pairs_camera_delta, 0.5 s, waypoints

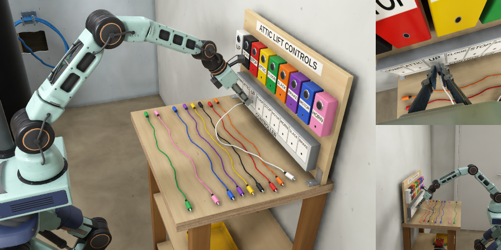R 217 -98 1469, 59 54 60, 32 52 -79, 13. Base. Camera 823, 0 -83 -55

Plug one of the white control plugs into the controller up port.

position x=-1 y=-1 z=+0 rotation rx=+0.1 ry=+0.0 rz=-0.1 grip=+12 | base forward=+0 left=+0 turn_left=+0.0
